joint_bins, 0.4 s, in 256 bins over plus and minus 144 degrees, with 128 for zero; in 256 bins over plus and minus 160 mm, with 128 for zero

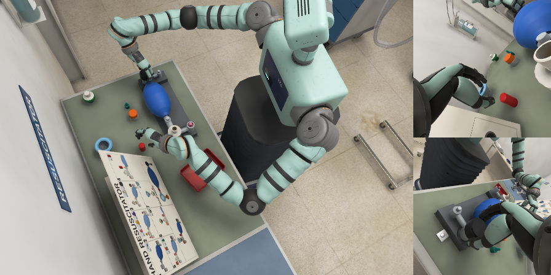R joints 55 46 -22 68 146 -138 -37, 518 -276 93, -1 0 -100, -43 90 0, 52, tips 13 7 105, 20 72 106, 6 72 106. L joints 53 35 -44 99 50 -52 24, 584 21 99, 41 -17 -89, -56 73 -40, 35, tips 13 -16 105, 20 -63 105, 5 -63 105. Torso joints 236. Base. Camera 576 465 1156, -19 -34 -92, -95 30 8

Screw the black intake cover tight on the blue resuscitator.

128 128 128 128 128 128 128 124 127 132 128 128 123 128 128 122 128 128 128 128 128 128 128 128 109 128 128 128 128 128 128 128 128 128 128 128 128 128
